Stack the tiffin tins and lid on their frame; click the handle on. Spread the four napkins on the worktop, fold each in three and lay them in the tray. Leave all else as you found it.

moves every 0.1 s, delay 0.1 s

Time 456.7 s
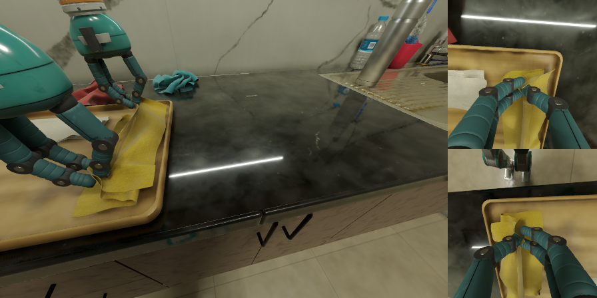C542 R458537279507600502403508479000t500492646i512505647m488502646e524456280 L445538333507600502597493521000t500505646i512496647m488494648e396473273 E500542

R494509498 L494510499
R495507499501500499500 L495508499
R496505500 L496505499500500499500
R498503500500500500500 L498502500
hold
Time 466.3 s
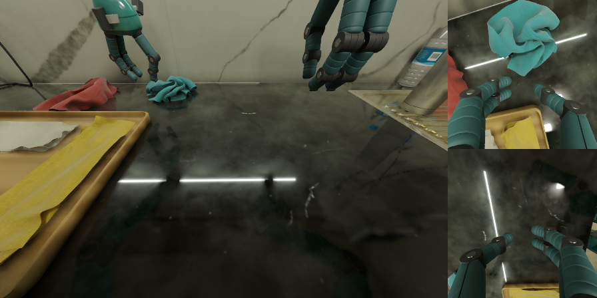C542 R531517302500600501500501400030t500476645i512523646m488523646e599450272 L445531351502598518596504471036t500527646i512474647m488474647e404470276 E500542

R500500500
hold
Lt500496500i500503500m500503500
L500501501501498500500t500494498i500504499m500504499
L501501502501496500500t500497500i500503500m500503500
L501502503500494500500t500493498i500505499m500505499
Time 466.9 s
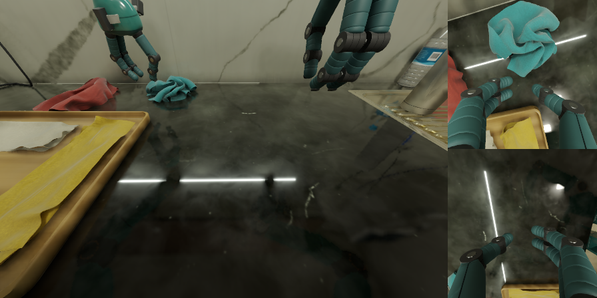C542 R531517302500600501501501400030t500476645i512523646m488523646e599450272 L445532351501598519596504472029t500523645i512477646m488477646e405470277 E500542

L502502505500492500500t500501500i500499500m500499500
L503503506501489500500i500499500m500499500
L504504507501488499500t500503501i500499501
L503504508501487499500
L503503508501487500500
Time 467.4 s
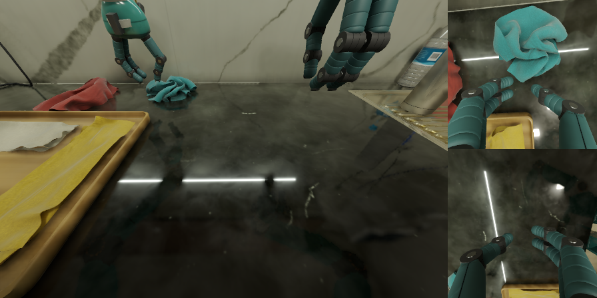C542 R531517302500600501501501400030t500476645i512523646m488523646e599450272 L446533354499598519600503491029t500523645i512477647m488477646e408471278 E500542

L504504507501487500500
L503505507501487500500
L503511508501490500500
L502519508501493500500
L502524506500496501500
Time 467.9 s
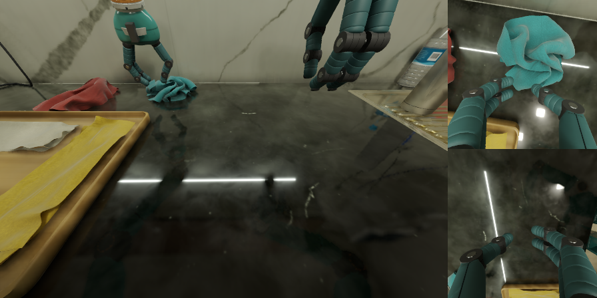C542 R531517302500600501501501400030t500476645i512523646m488523646e599450272 L448538358494598521599503513029t500524645i512478647m488477646e415472281 E500542

L501523505
L501519504
L500514503
L501507502
L500503500
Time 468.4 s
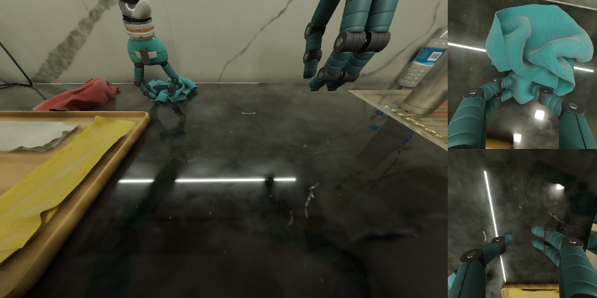C542 R531517302500600501501501400030t500476645i512523646m488523646e599450272 L448547360493598520599504515029t500523645i512478647m488477646e421478282 E500542

hold
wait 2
L500501500
L500502501
L500503501
L500503500
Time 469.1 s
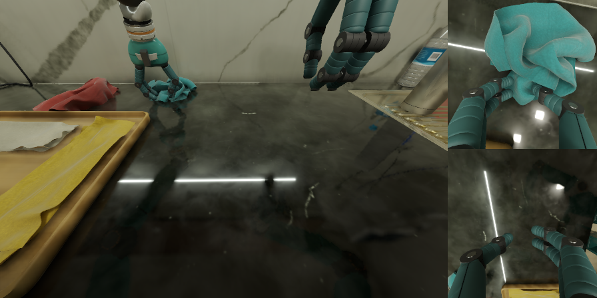C542 R531517302500600501501501400030t500476645i512523646m488523646e599450272 L448548361493598520599504515029t500523645i512478647m488477646e422478282 E500542

L500503500t500501501
hold
hold
L499504500
hold
Lt500502501
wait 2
L500503500t500496501i500506500m500504501
L501503500t500495500
L502504501t500495500i500506500m500504500
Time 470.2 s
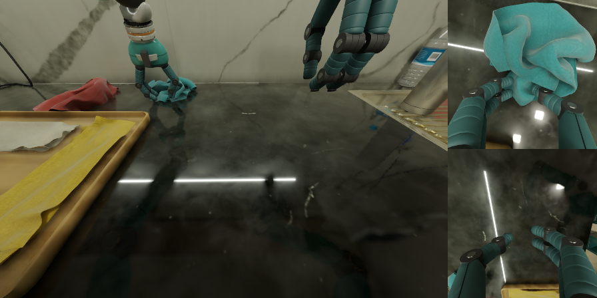C542 R531517302500600501501501400030t500476645i512523646m488523646e599450272 L448548361493598521599504515027t500522646i512479647m488478646e422479282 E500542

L503504501t500494500i500506500m500506500
L504503500t500495500i500506500
L504503500t500495500i500506500
Lt500495500i500506500m500506500
L504503500t500495500i500506500m500506500
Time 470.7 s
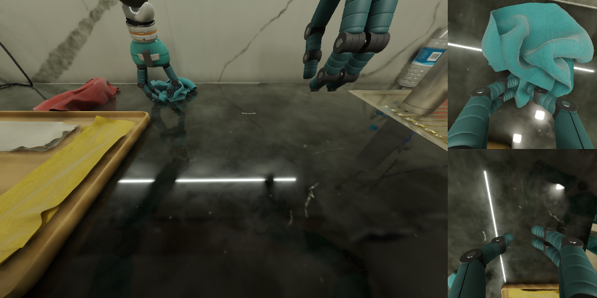C542 R531517302500600501501501400030t500476645i512523646m488523646e599450272 L449548361492598520599505515013t500514646i512488647m488480647e423478282 E500542

L505503501t500495500i500506500m500507500
Lt500494500i500507499m500507499
L504503500t500494500i500507499m500507499
L505503500t500494499i500507499m500507499
Lt500498499m500507499
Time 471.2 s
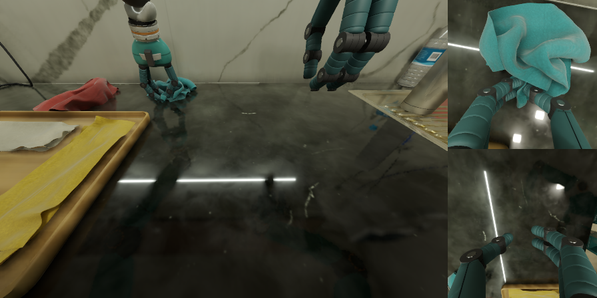C542 R531517302500600501501501400030t500476645i512523646m488523646e599450272 L450548361492598520599505515003t500509647i512494648m488484647e424478282 E500542

L503504500t500490495i500509496m500508497
L503504500t500481490i500515492m500514494
Lt500475486i500519489m500518492
L502503500
Lm500516493
hold
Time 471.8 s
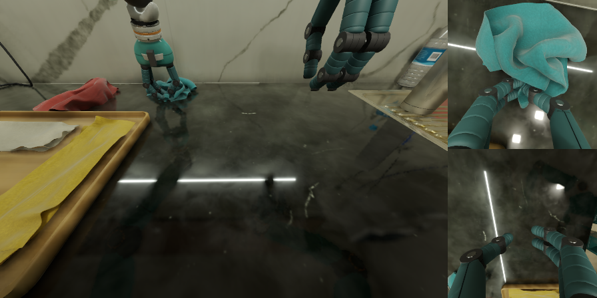C542 R531517302500600501501501400030t500476645i512523646m488523646e599450272 L451548361492598521599504515000t500507646i512495648m488487646e425478282 E500542

hold
R500499500 L501486497499501498500
L502476493498501497500
L502472491498500497500
L502476491497500497500
L501484495
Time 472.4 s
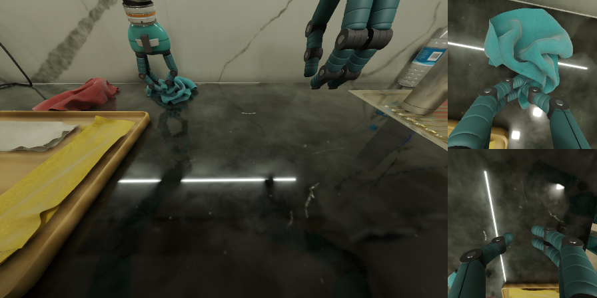C542 R531516302500600501501501400030t500476645i512523646m488523646e599450272 L452542359495598519599502515000t500506646i512495648m488488646e420474282 E500542

hold
hold
hold
hold
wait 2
L500502499
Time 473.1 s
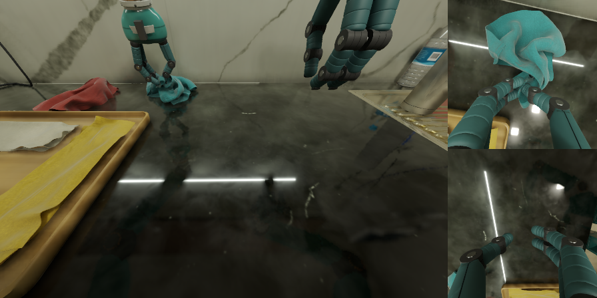C542 R531516302500600501501501400030t500476645i512523646m488523646e599450272 L453536357497598517599500515000t500506646i512495648m488488646e419472282 E500542

L500503499
L500502500
hold
hold
L502495499500501500500
